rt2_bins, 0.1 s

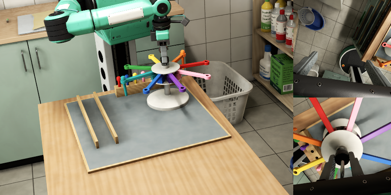R 551 -56 1058, 0 0 -100, 90 -43 0, 31. L 569 349 1238, 0 0 -100, 0 -100 0, 110. Base. Camera 2109 -820 1794, -81 35 -46, 44 89 -9

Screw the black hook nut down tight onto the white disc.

0 128 128 127 128 128 128 206 128 128 128 128 128 128 0 128 128 128
